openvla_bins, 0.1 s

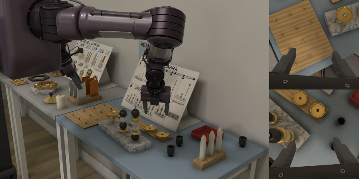R 87 86 1302, 7 73 68, 98 7 -17, 72. L -266 -24 1568, 44 82 37, 16 33 -93, 70. Base. Camera 709, 0 -94 -34

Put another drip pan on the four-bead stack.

126 130 146 129 123 126 167 128 128 128 128 128 128 163 128 128 128
